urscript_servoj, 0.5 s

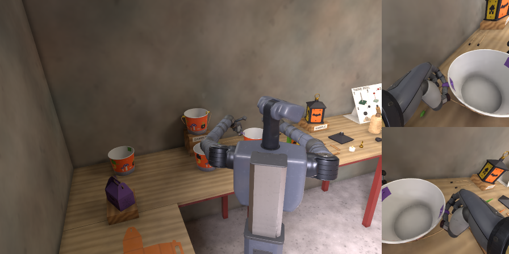R joints 73 3 -69 48 41 -51 63, 767 30 121, 14 35 -93, 98 -15 10, 1, tips 16 35 106, 19 56 107, 6 45 62, -10 43 55, -22 42 51. L joints 66 27 -50 54 56 -52 25, 778 219 122, 12 -31 -94, -99 -6 -10, 0, tips 15 -35 106, 19 -56 108, 7 -45 63, -10 -43 56, -22 -42 51. Torso joints 647. Base. Camera -1022 -19 1063, 85 30 -43, 29 -95 -7
servoj([1.2808, 0.0580, -1.2070, 0.8341, 0.7079, -0.8972, 1.1082]) # right
rq_move(252) # right
set_thumb([0.016, 0.035, 0.106]) # right
set_index([0.019, 0.056, 0.107]) # right
set_middle([0.006, 0.045, 0.062]) # right
set_ring([-0.010, 0.043, 0.055]) # right
set_little([-0.022, 0.042, 0.051]) # right
servoj([1.1518, 0.4658, -0.8708, 0.9345, 0.9781, -0.9105, 0.4409]) # left
rq_move(254) # left
set_thumb([0.015, -0.035, 0.106]) # left
set_index([0.019, -0.056, 0.108]) # left
set_middle([0.007, -0.045, 0.063]) # left
set_ring([-0.010, -0.043, 0.056]) # left
set_little([-0.022, -0.042, 0.051]) # left
set_torso([0.647])
set_base([0.000, 0.000, 0.0000])

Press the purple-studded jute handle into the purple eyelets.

servoj([1.2824, 0.0243, -1.2151, 0.8181, 0.6546, -0.9181, 1.1933]) # right
rq_move(255) # right
set_thumb([0.020, 0.052, 0.096]) # right
set_index([0.023, 0.040, 0.096]) # right
set_ring([-0.011, 0.043, 0.056]) # right
servoj([1.1550, 0.4658, -0.9139, 0.9680, 0.9331, -0.9059, 0.5662]) # left
rq_move(255) # left
set_thumb([0.019, -0.051, 0.096]) # left
set_index([0.023, -0.039, 0.097]) # left
set_ring([-0.010, -0.042, 0.056]) # left
set_little([-0.022, -0.042, 0.050]) # left
set_base([0.000, 0.000, -0.0002])
